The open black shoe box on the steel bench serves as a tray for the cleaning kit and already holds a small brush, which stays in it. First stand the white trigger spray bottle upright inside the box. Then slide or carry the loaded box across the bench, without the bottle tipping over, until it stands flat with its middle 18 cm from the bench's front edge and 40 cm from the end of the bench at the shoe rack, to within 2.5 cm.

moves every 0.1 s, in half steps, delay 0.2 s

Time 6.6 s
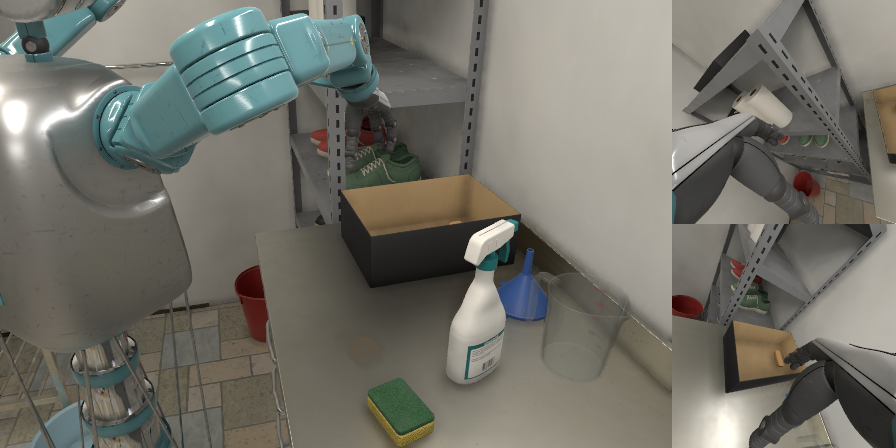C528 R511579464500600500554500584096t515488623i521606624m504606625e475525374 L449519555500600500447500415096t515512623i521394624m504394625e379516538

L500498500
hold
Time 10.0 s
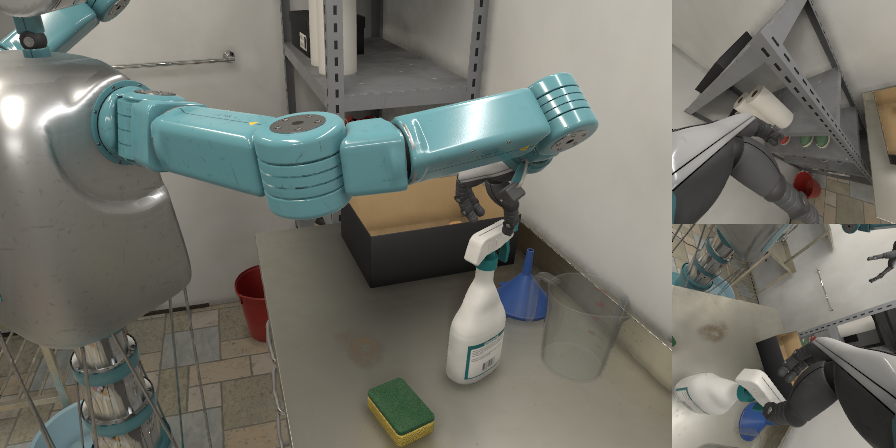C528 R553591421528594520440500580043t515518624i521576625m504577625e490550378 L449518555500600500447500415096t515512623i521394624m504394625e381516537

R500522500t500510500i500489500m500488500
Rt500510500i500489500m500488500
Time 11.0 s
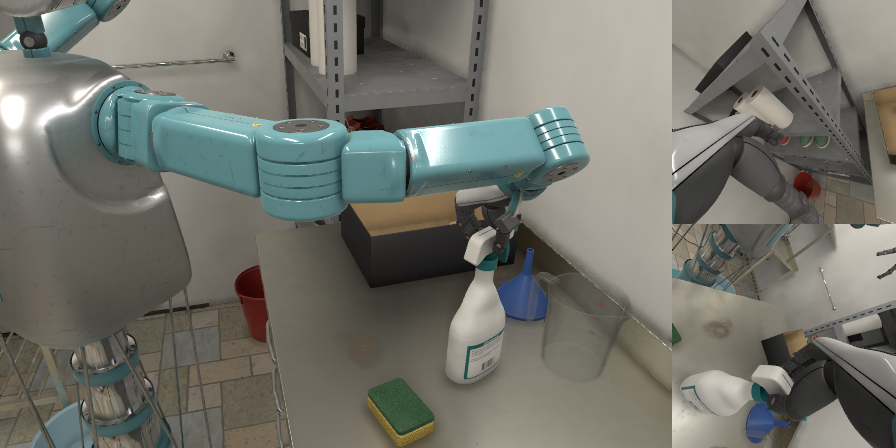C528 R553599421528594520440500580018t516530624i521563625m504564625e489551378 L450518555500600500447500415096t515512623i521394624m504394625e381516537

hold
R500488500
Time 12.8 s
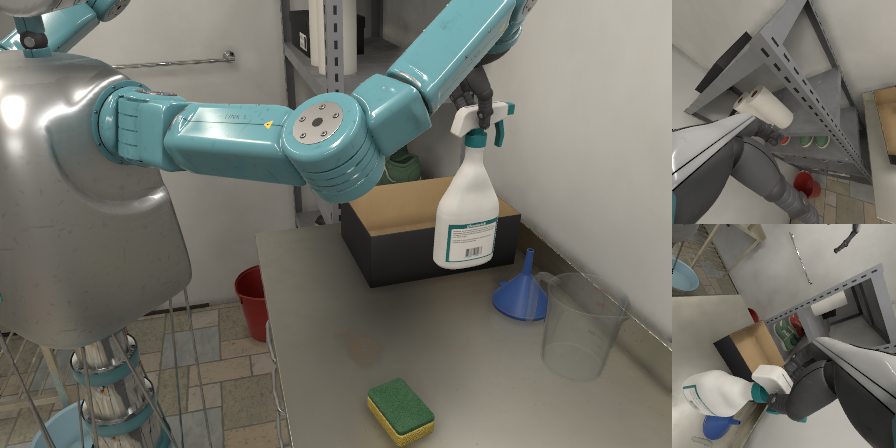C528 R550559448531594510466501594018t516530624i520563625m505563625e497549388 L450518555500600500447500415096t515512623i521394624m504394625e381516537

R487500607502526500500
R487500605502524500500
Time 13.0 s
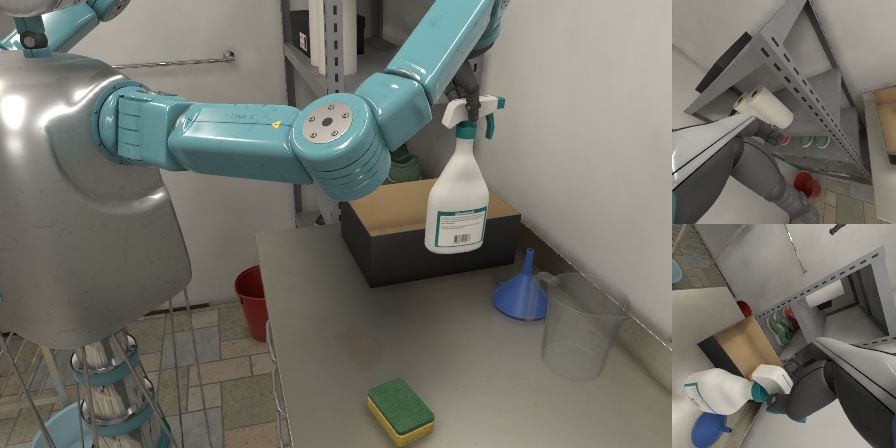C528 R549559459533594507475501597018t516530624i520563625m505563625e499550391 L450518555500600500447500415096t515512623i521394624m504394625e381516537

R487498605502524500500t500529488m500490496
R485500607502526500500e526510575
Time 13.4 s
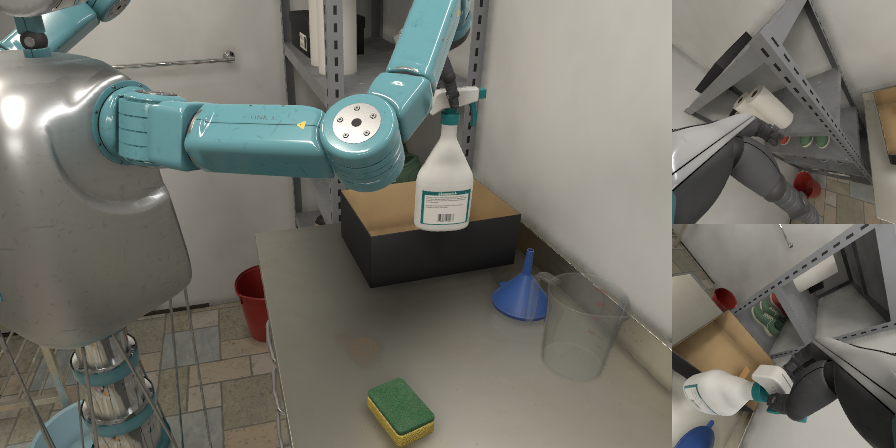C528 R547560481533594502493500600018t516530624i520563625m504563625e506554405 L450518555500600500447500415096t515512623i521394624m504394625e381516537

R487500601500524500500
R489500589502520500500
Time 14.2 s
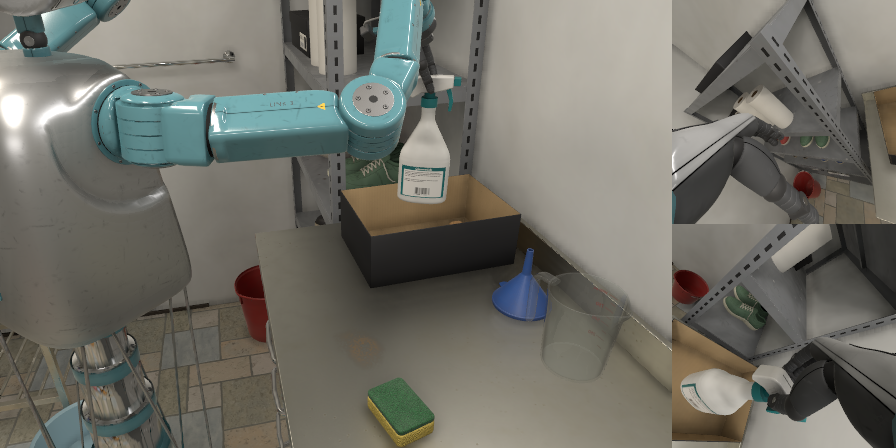C528 R544562513533594494516500599018t515530624i520563625m504563625e510555435 L450518555500600500447500415096t515512623i521394624m504394625e381516538

hold
hold
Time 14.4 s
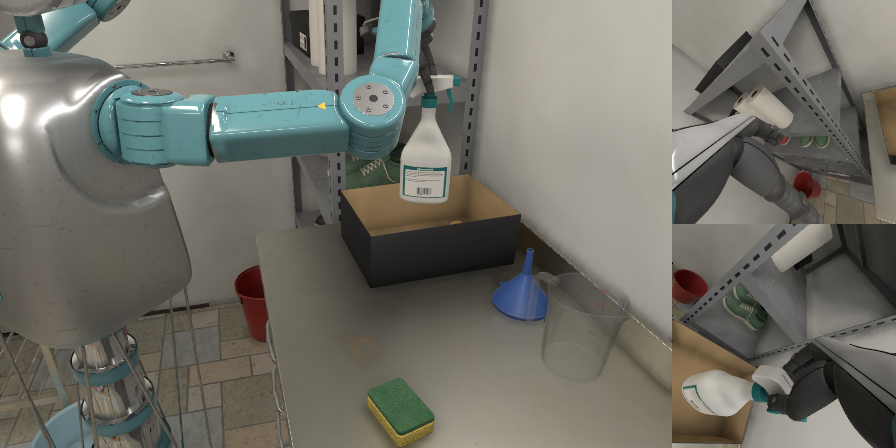C528 R544562514534594494516500599018t515530624i520563625m504563625e510555436 L450518555500600500447500415096t515512623i521394624m504394625e381516538

hold
R496494498
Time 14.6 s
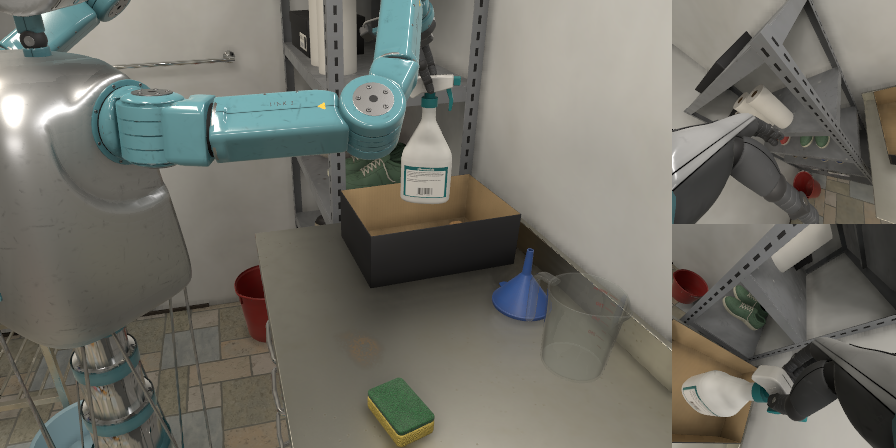C528 R544562514534594495515500599018t515530624i520563625m504563625e510555435 L450518555500600500447500415096t515512623i521394624m504394625e381516538

hold
hold
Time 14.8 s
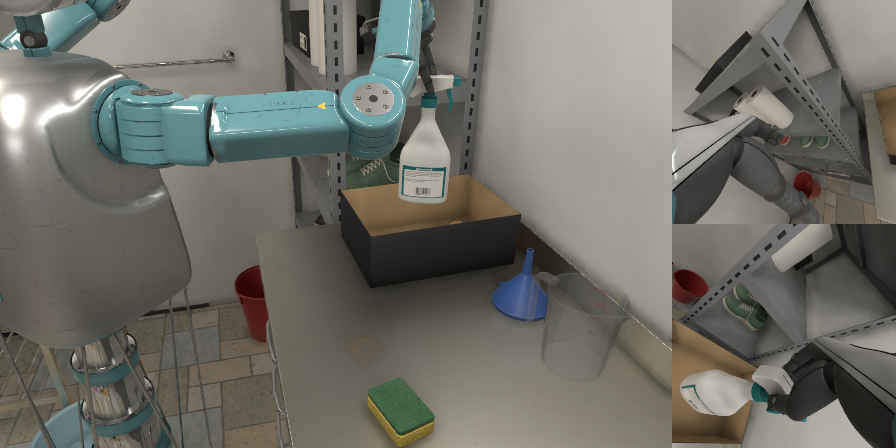C528 R544562514534594495515500599018t515530624i520563625m504563625e510555435 L450518555500600500447500415096t515512623i521394624m504394625e381516538

hold
R498508500
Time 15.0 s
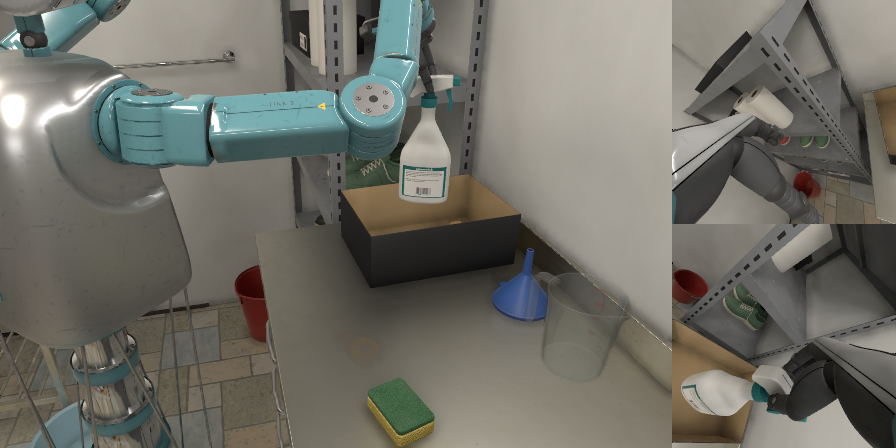C528 R543562514534594495515500599018t515530624i520563625m504563625e510555435 L450518555500600500447500415096t515512623i521394624m504394625e381516538

R496526500
R496550500500498500500
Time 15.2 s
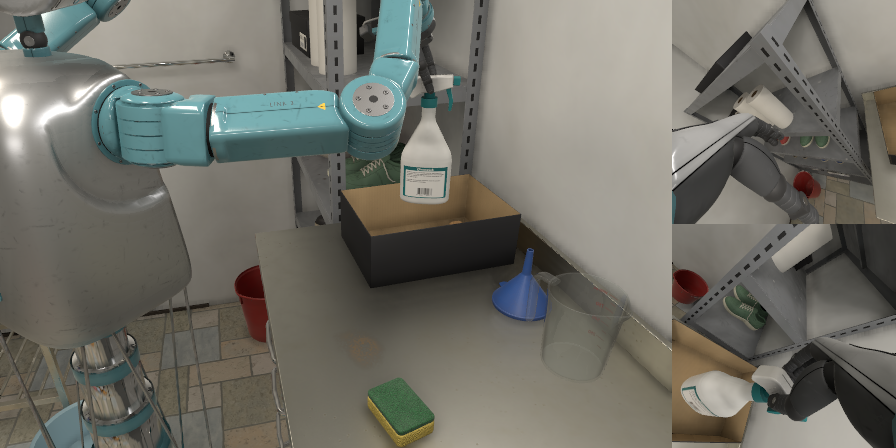C528 R543562514534594495515500599018t515530624i520563625m504563625e510555435 L450518555500600500447500415096t515512623i521394624m504394625e381516538

R498566498
R498580500
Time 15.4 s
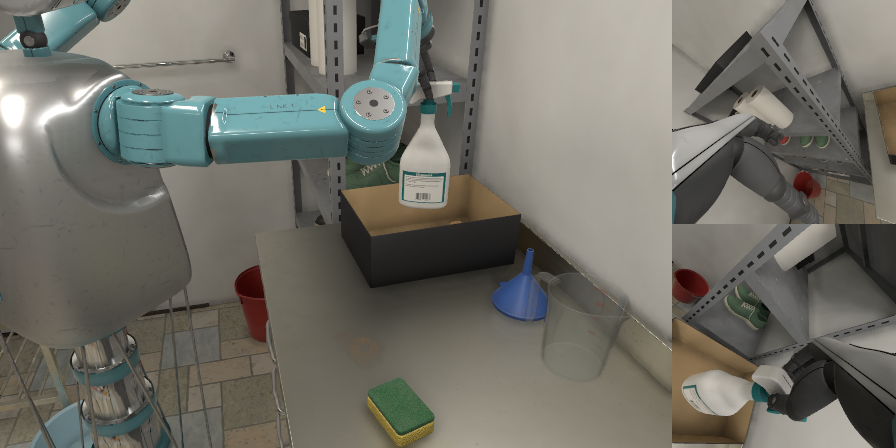C528 R543566514534594495515500599018t515530624i520563625m504563625e510557434 L450518555500600500447500415096t515512623i521394624m504394625e381516538

R498584500
R498582500
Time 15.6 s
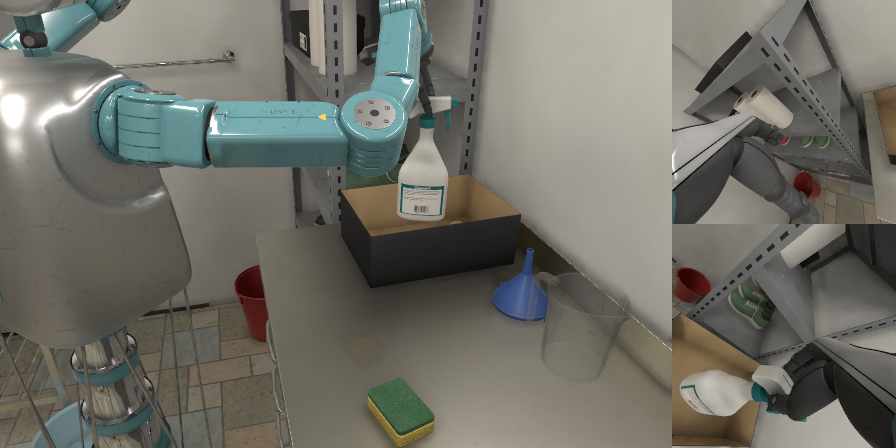C528 R543575513534594495515500599018t515530624i520563625m504563625e510560431 L450518555500600500447500415096t515512623i521394624m504394625e381516538

R498574498e497518474
R496558500
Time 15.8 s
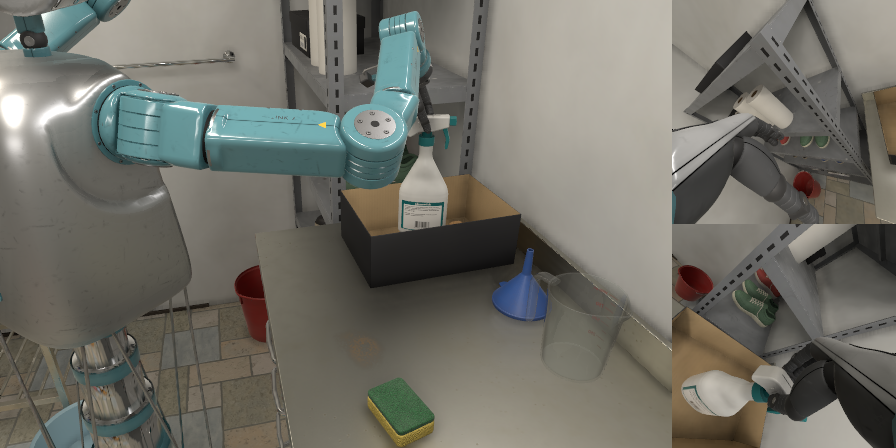C528 R543584514534594495515500599018t515530624i520563625m504563625e509563428 L450518555500600500447500415096t515512623i521394624m504394625e381516538

R498540500
R498524500
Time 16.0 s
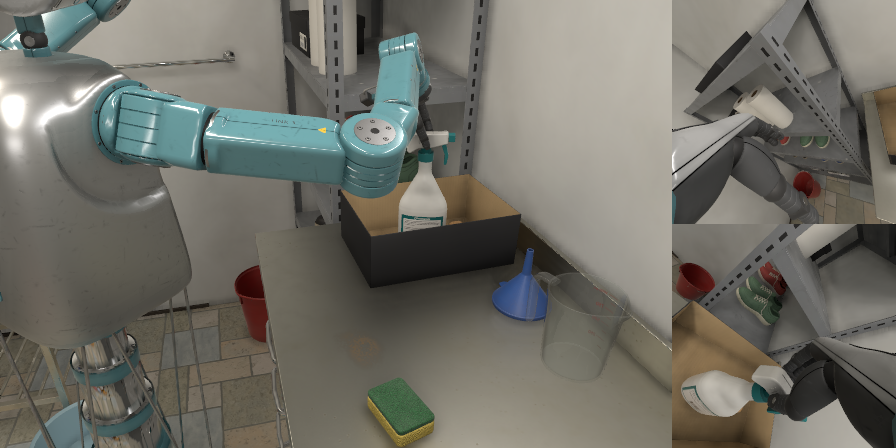C528 R543592513534594495515500599018t515530624i520563625m504563625e509566426 L450518555500600500447500415096t515512623i521394624m504394625e381516538

R498514500
R498504500
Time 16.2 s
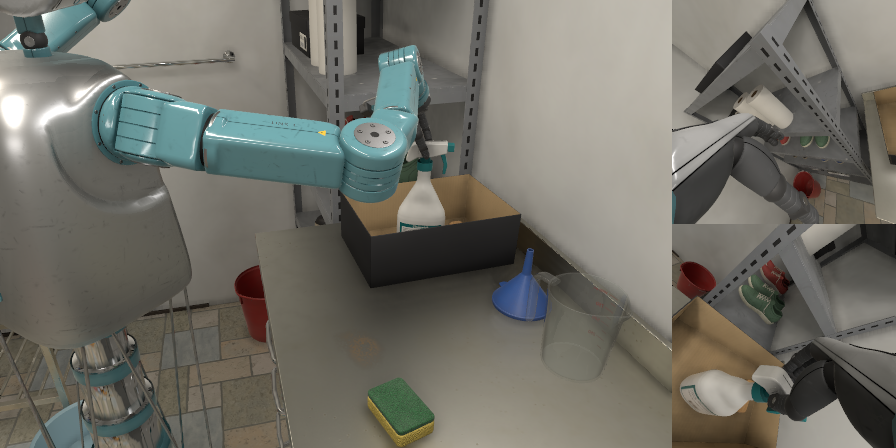C528 R543597514534594495515500599018t515530624i520563625m504563625e509567424 L450518555500600500447500415096t515512623i521394624m504394625e381516537

hold
hold
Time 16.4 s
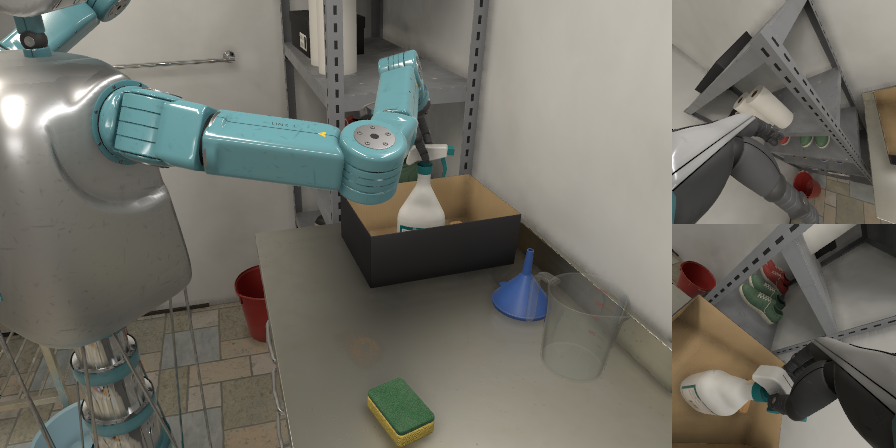C528 R543598514534594495515500599018t515530624i520563625m504563625e509568424 L450518555500600500447500415096t515512623i521394624m504394625e381516537

hold
R500502498t500515495i501490497m500494498
R500500498t501500500i500499500m500499500
R500484498t500499500i500501500m500501500
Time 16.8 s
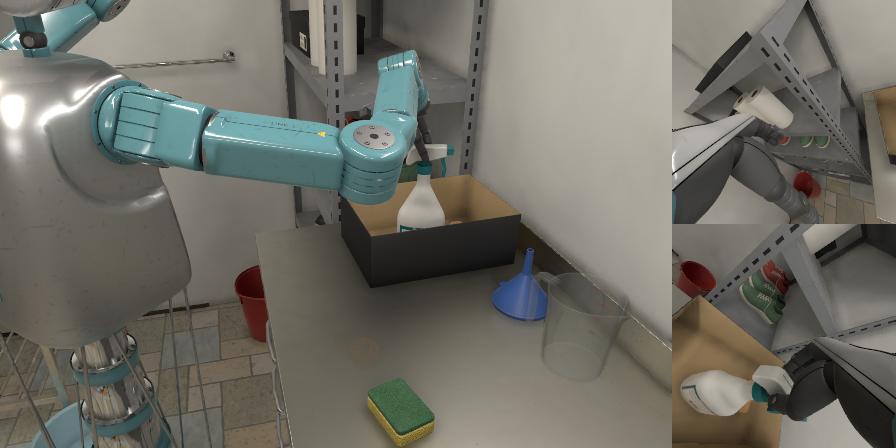C528 R543598514534594495515500599018t515530624i519563625m504563625e509568424 L450518555500600500447500415096t515512623i521394624m504394625e381516537

R500466500t500499500i499502500m500502500
R500440500500496504500t499499500i499502500m500502500
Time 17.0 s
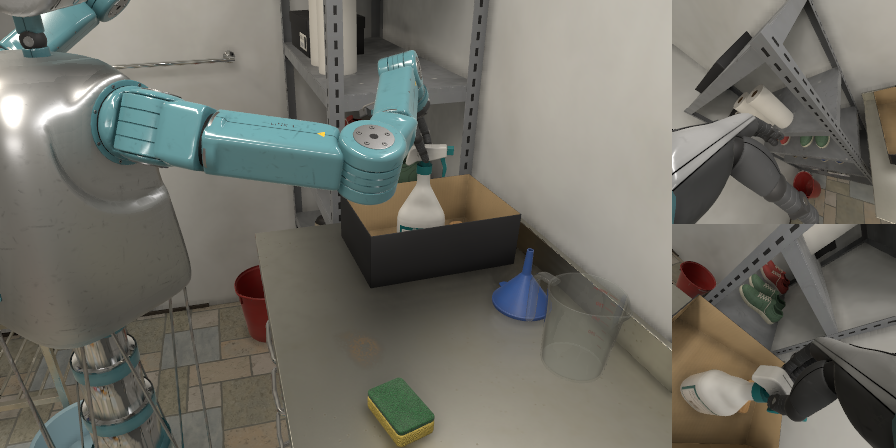C528 R543598513534594495515500599020t515529624i520563625m504563625e509568424 L449518555500600500447500415096t515512623i521394624m504394625e381516538

R498428496499490508500t499498500i500502500m500503500
R490440483499488510500t500492500i500509500m500508500
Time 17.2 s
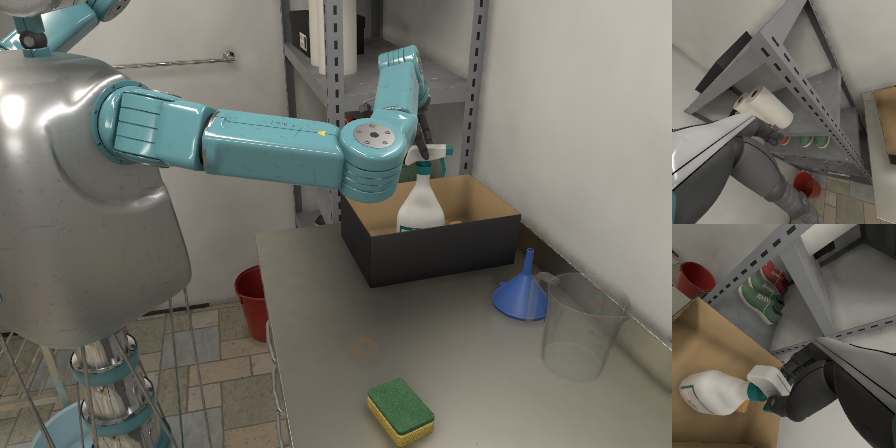C528 R543595513534594495515500599022t515528624i520565625m504565626e509567425 L450518555500600500447500415096t515512623i521394624m504394625e381516538

R482462466499488510500t500498500i501504500m500503500
R469486446499488512500t500498500m500502500
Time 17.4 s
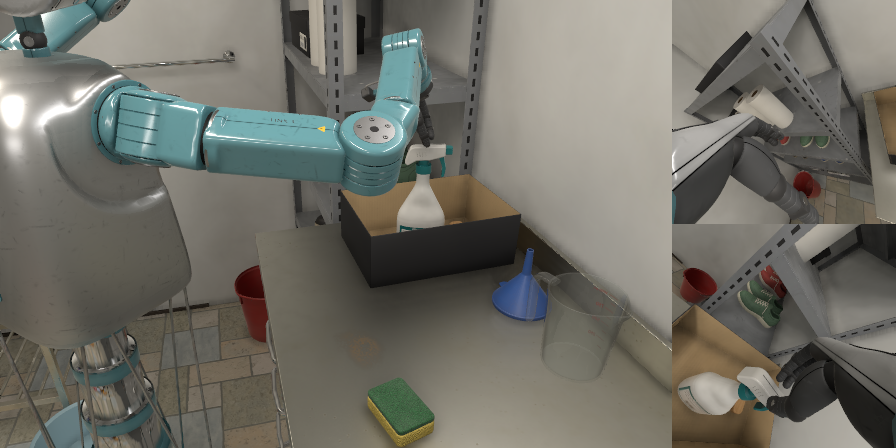C528 R543587513531595496511501599024t515527624i519566625m504566626e509564426 L449518555500600500447500415096t515512623i521394624m504394625e381516537

R461504433501486512500i501498500
R461522433501486514500i501499500
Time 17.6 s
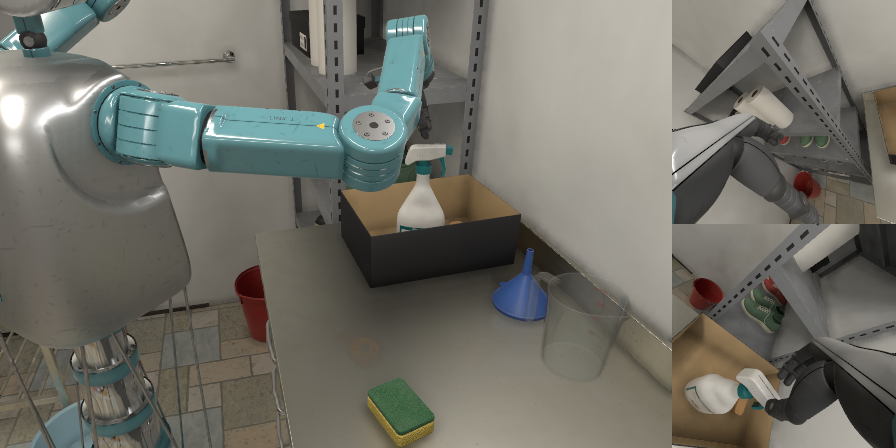C528 R541583510528596497507501600034t515523624i520572625m504571626e509563424 L449518555500600500447500415096t515512623i521394624m504394625e381516537

R464538440499486514500
R469558448499486514500
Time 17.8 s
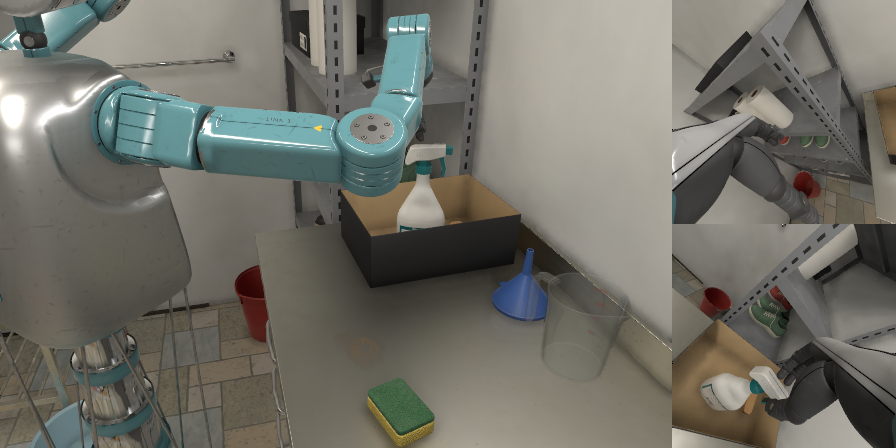C528 R537583503524597498502501600032t515523624i520570625m504570626e508562417 L449518555500600500447500415096t515512623i521394624m504394625e381516537

R475574455498484516500
R480588464498482516500
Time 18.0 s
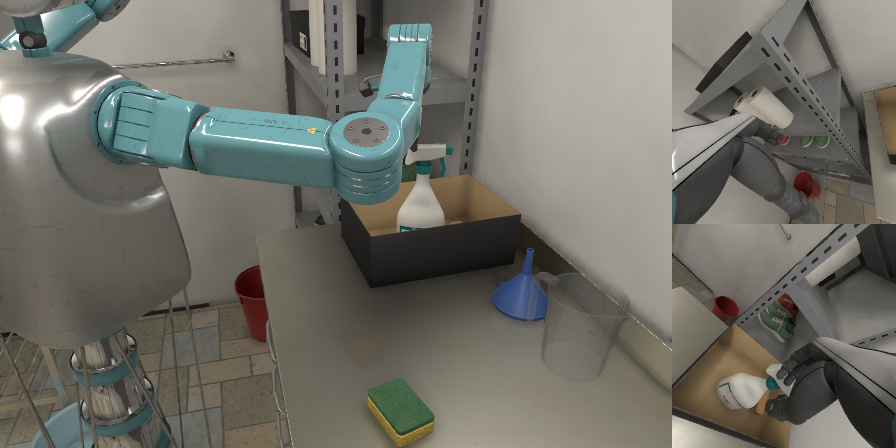C528 R533586497520598499497501600032t515523624i521570625m504571626e507561409 L449518555500600500447500415096t515512623i521394624m504394625e381516537

R485594472498482516500
R490594479498484516500
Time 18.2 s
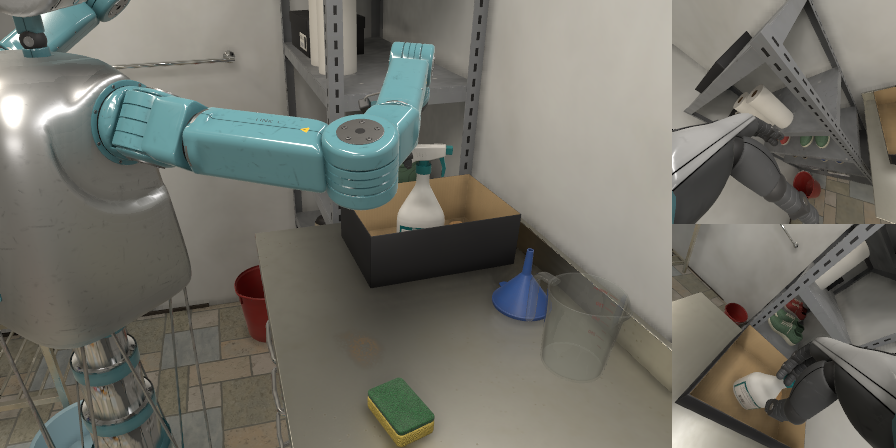C528 R529594492514599500491502600032t515523624i521570625m504571626e505559402 L449518555500600500447500415096t515512623i521394624m504394625e381516537

R492588481499484514500
R494570485501488510500
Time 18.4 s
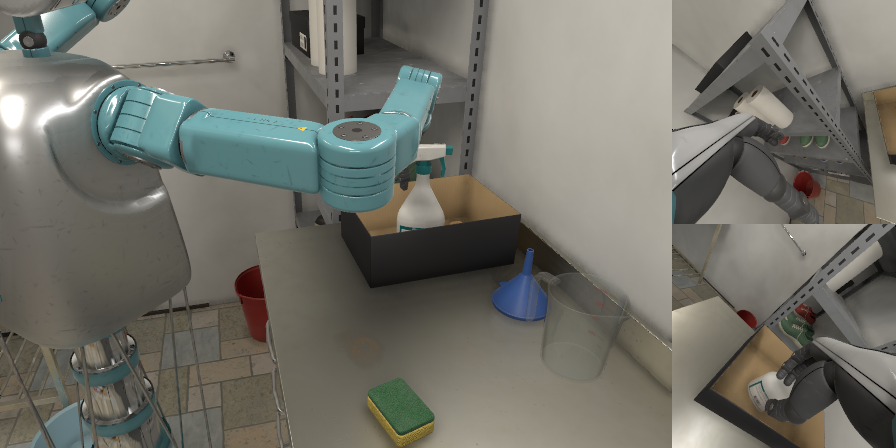C528 R527604489509600500484501599032t515523624i521570625m504571626e504559400 L449518555500600500447500415096t515512623i521394624m504394625e381516537

R495550489501492508500
R496524496500496504500
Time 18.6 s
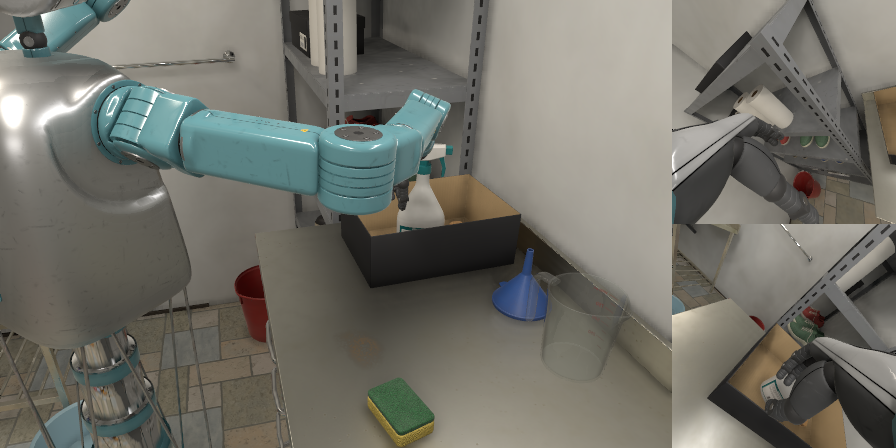C528 R526614487504600500478501598032t515523624i521570625m504571626e503560399 L449518555500600500447500415096t515512623i521394624m504394625e381516537

R498508500
hold
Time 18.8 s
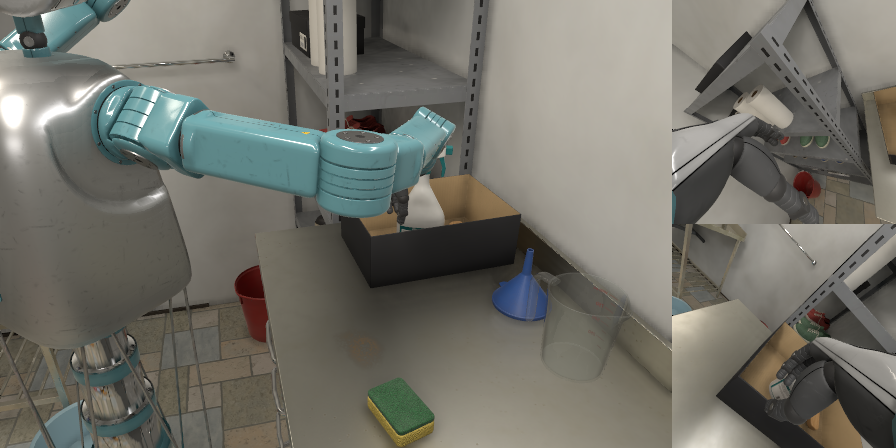C528 R526619486500600501475499597032t515523624i521570625m504571626e503561400 L449518555500600500447500415096t515512623i521394624m504394625e381516537

R500500500
hold
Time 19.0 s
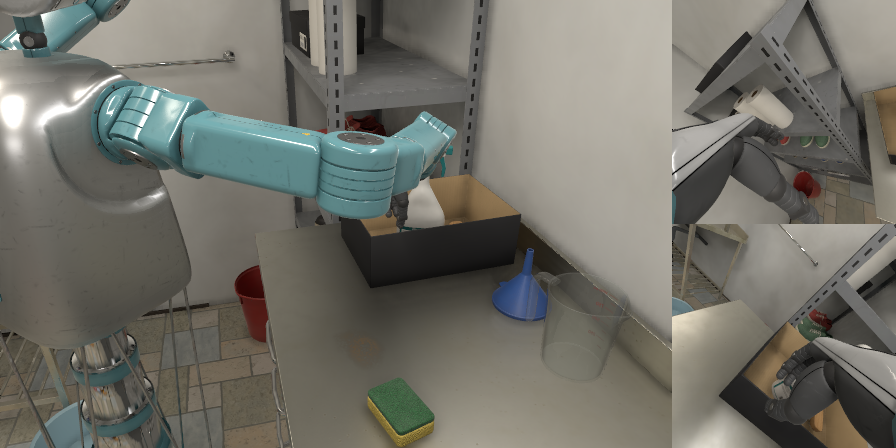C528 R526620485500600500475500597032t515523624i521570625m504571626e504562400 L449518555500600500447500415096t515512623i521394624m504394625e381516537

hold
R502500502
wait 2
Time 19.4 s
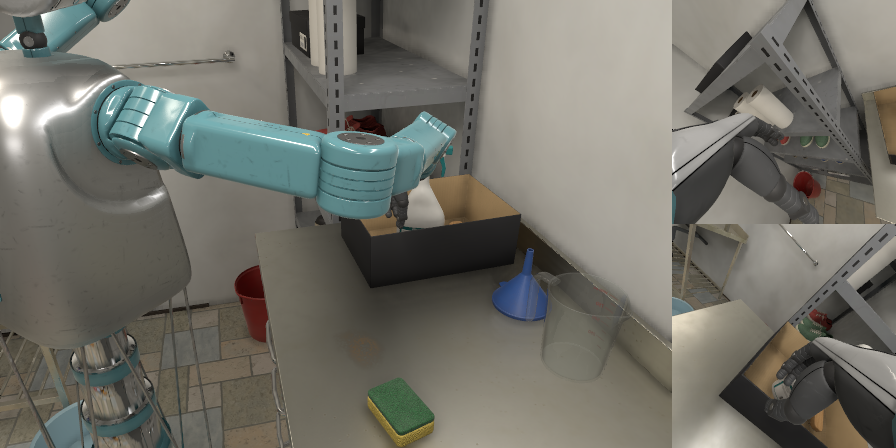C528 R526620486500600500475500597032t515523624i521570625m504571626e504562400 L449518555500600500447500415096t515512623i521394624m504394625e381516537

hold
R498514500t500504500i500495500m500494499
R494530499
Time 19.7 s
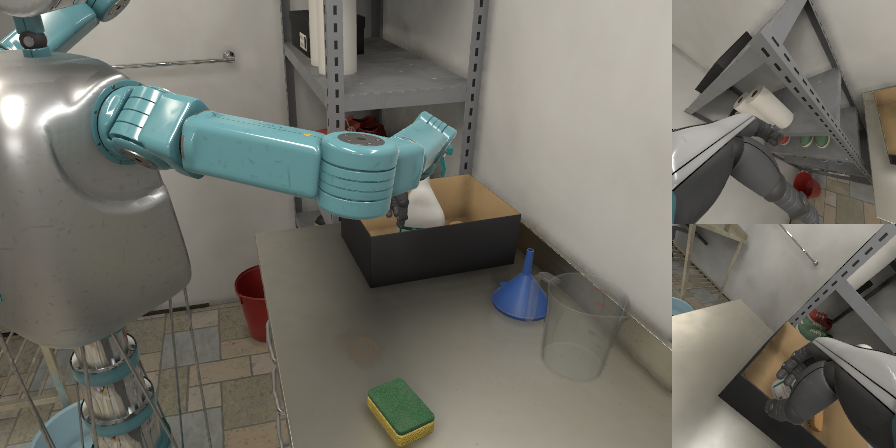C528 R526620486500600500475500597032t515523624i521570625m504571626e504562400 L449518555500600500447500415096t515512623i521394624m504394625e381516537

R494548497t500504500i500495500m500495500
R498558500t500504500i500495500m500496500
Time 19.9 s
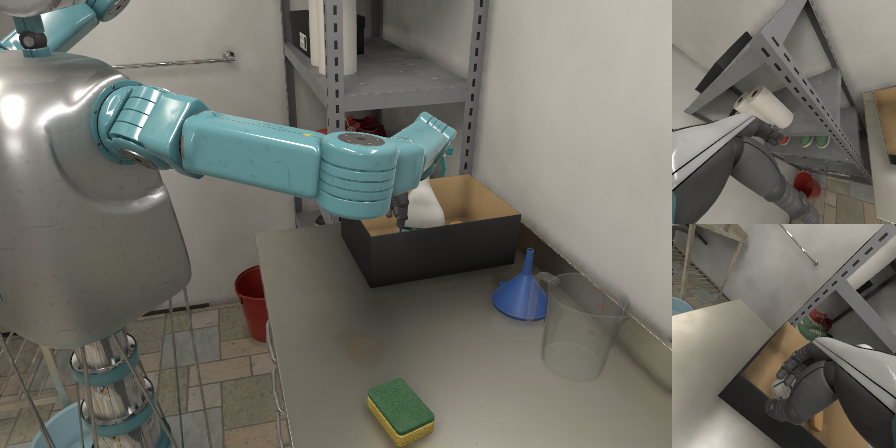C528 R526621486500600500475500597030t515524624i521569625m504569625e504562400 L449518555500600500447500415096t515512623i521394624m504394625e381516537

R498554500i500495500m500496500
R498540500t500504500i500495500m500495500
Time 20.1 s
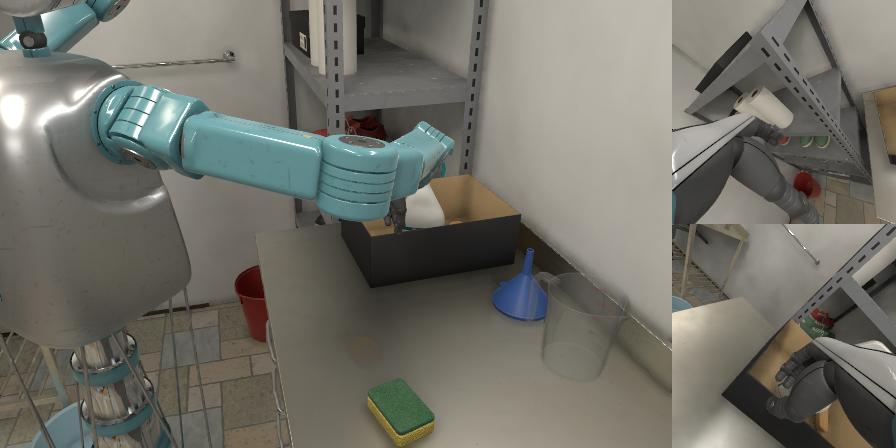C528 R525626486500600500475500597023t515527624i521565625m504565625e504563400 L449518555500600500447500415096t515512623i521394624m504394625e381516537

R500520500t500504500i500495500m500495500
R500506500t500504500i500495500m500495500
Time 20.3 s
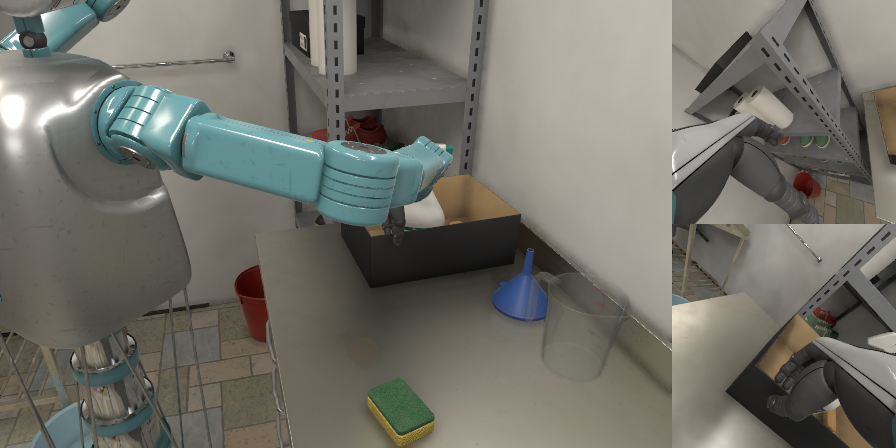C528 R525632486500600500475500597018t515529624i521562625m504563625e504566401 L449518555500600500447500415096t515512623i521394624m504394625e381516537

Rt500504500i500495500m500495500
Rt500504500i500494500m500495500
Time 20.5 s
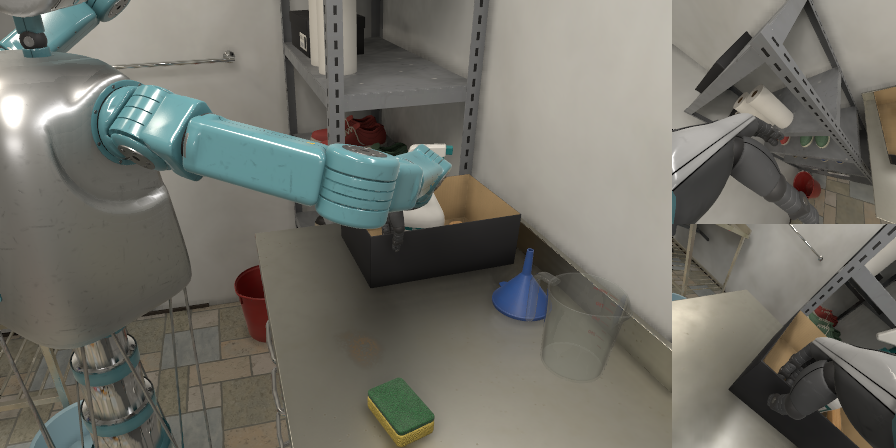C528 R525635486500600500474500597013t515531624i521559625m504560625e504567402 L449518555500600500447500415096t515512623i521394624m504394625e381516537

Rt500504500i500494500m500495500
Rt500504500i500498500m500495500
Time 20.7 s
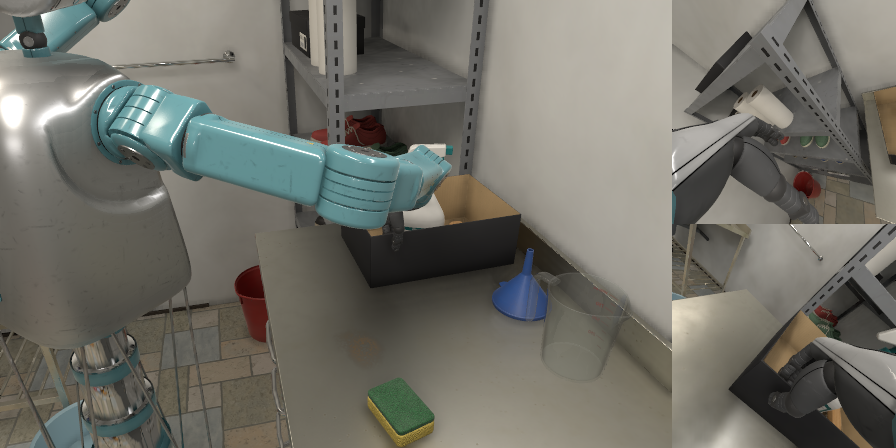C528 R525635486500600500475500597008t515534624i521556626m504556625e504567402 L449518555500600500447500415096t515512623i521394624m504394625e381516537

Rt500504500i500499499m500500499
Rt500504500i500500499m500501499
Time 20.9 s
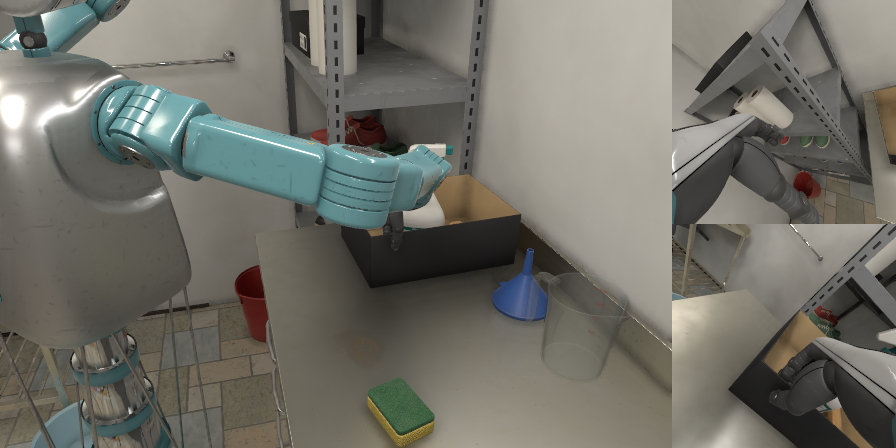C528 R525635486500600500475500597003t515536624i521554626m504554626e504567402 L449518555500600500447500415096t515512623i521394624m504394625e381516537

Rt500507498i499492497m500496498
Rt501514495i499486495m501493498
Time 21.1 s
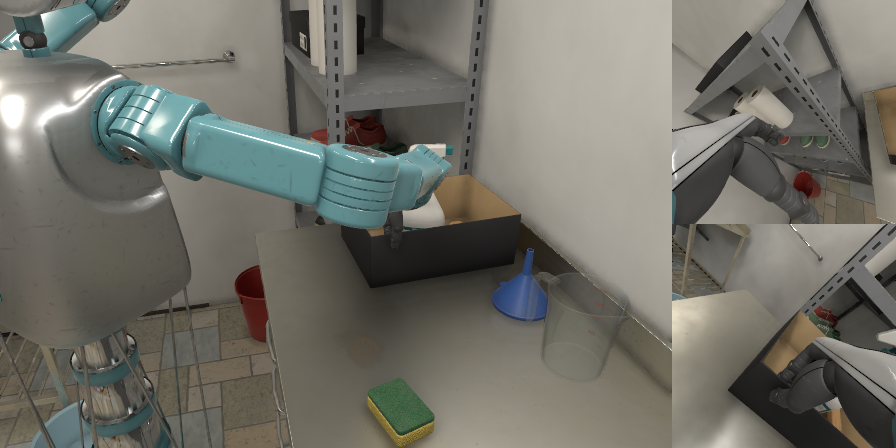C528 R525634486500600500475500597000t515537624i521552626m504553626e504567402 L449518555500600500447500415096t515512623i521394624m504394625e381516537

R500502498t502520491i498482493m501491497
R493502493i498484493
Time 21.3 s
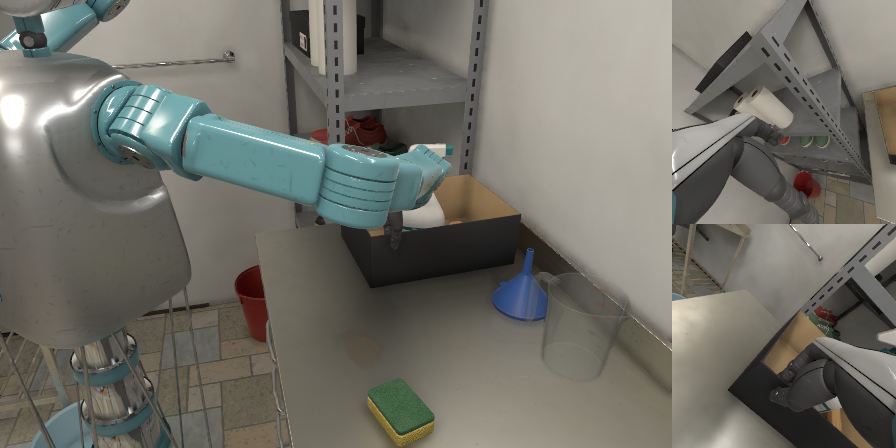C528 R525634486500600500475500597000t515538625i521552626m504554625e504567402 L449518555500600500447500415096t515512623i521394624m504394625e381516537

R483502486t502521491i497485494m500494497
R470500479t502520492
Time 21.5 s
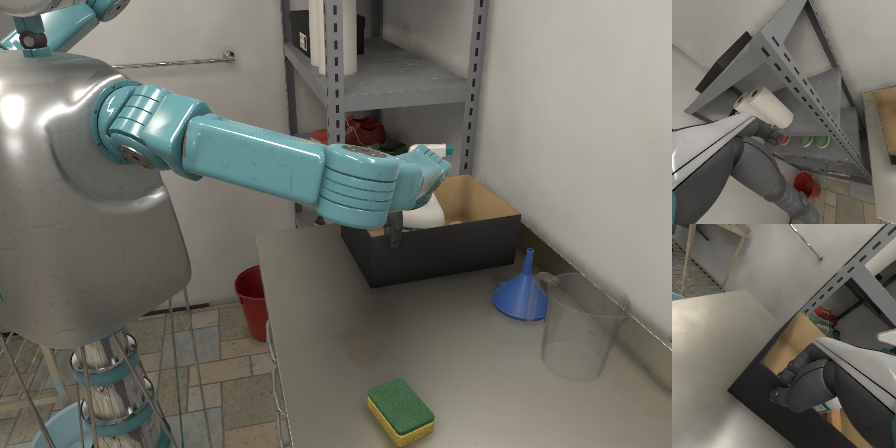C528 R525635486500600500475500597000t515538624i522550626m505551625e504567402 L449518555500600500447500415096t515512623i521394624m504394625e381516537

R459500471
R448500460
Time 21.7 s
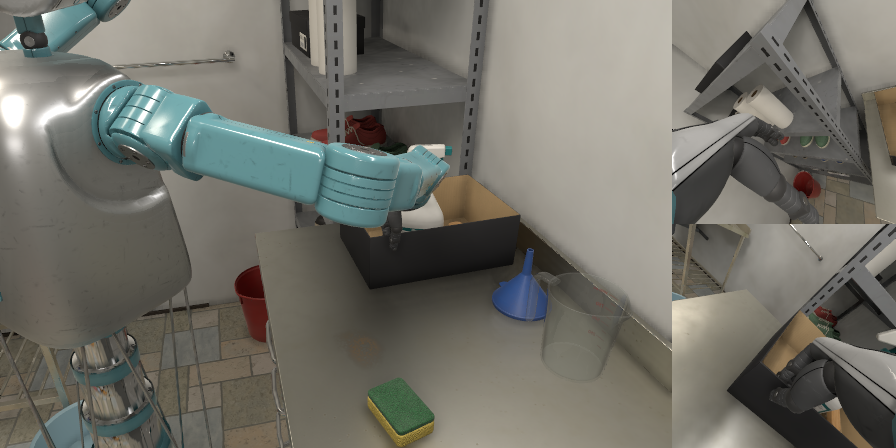C528 R524635485500600500475500597000t515538624i522550626m505551625e503565401 L450518555500600500447500415096t515512623i521394624m504394625e381516537

R441500451
R440500443
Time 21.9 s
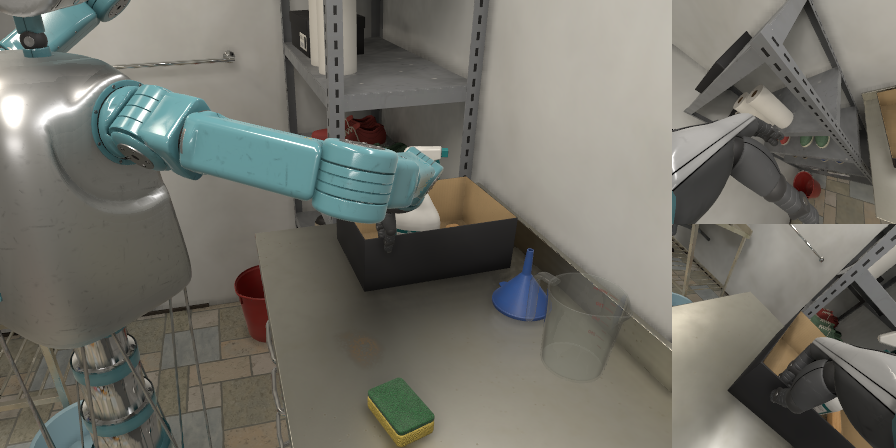C528 R520635482501600500475500597000t515538624i520550625m504551625e503562398 L450518555500600500447500415096t515512623i521394624m504394625e381516537

R442500438e476444461
R447500430
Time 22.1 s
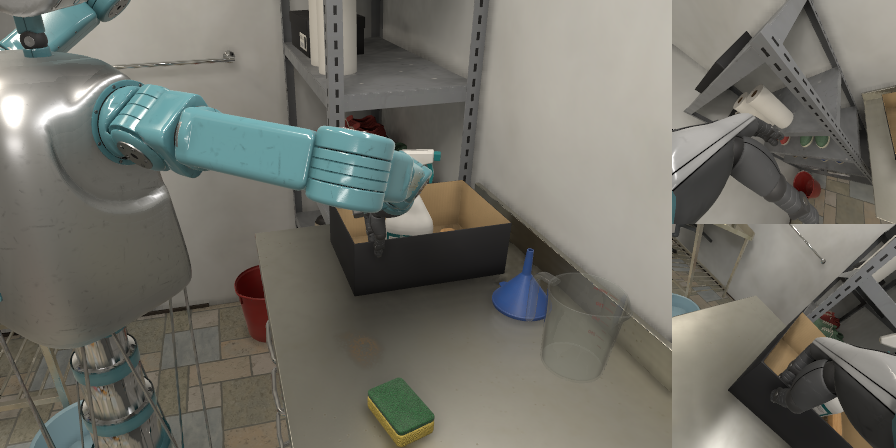C528 R514635478501600500475500597000t515538624i520550625m504550625e501557394 L450518555500600500447500415096t515512623i521394624m504394625e381516537

R453500427
R460500425t503521491
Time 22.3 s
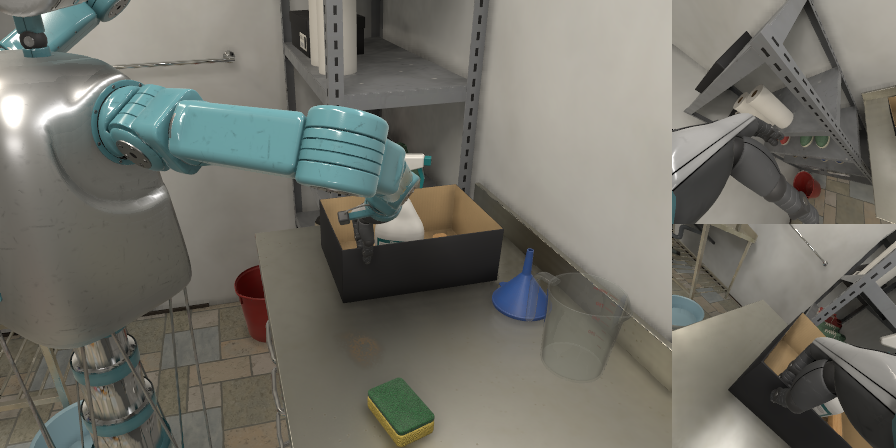C528 R508635471501600500475500597000t515538624i520550625m504550625e498551390 L450518555500600500447500415096t515512623i521394624m504394625e381516537

R464500424
R468500424
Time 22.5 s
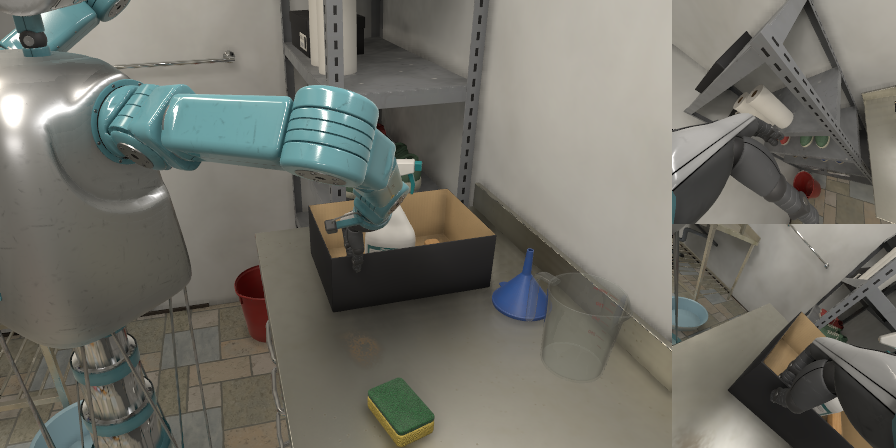C528 R503635464501600500475500597000t515538624i520550625m504550625e495545386 L450518555500600500447500415096t515512623i521394624m504394625e381516538

R468500424
R468500422
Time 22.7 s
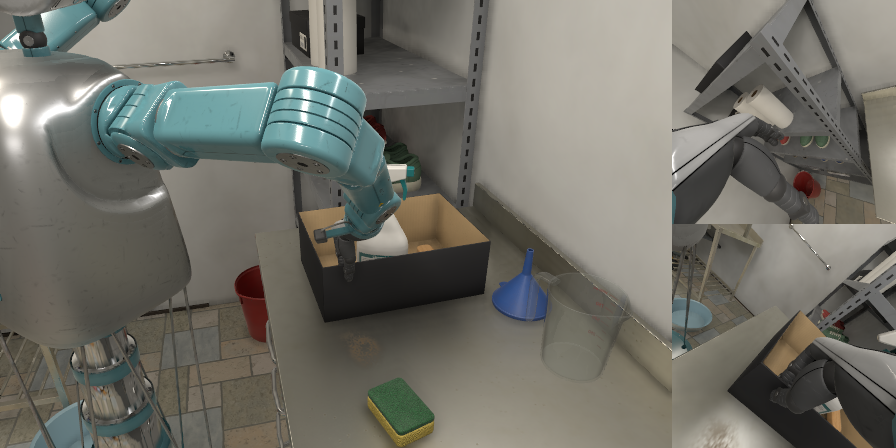C528 R500635456500600500475500597000t515538624i520550625m504551625e491540382 L450518555500600500447500415096t515512623i521394624m504394625e381516538

R468500422
R468500424
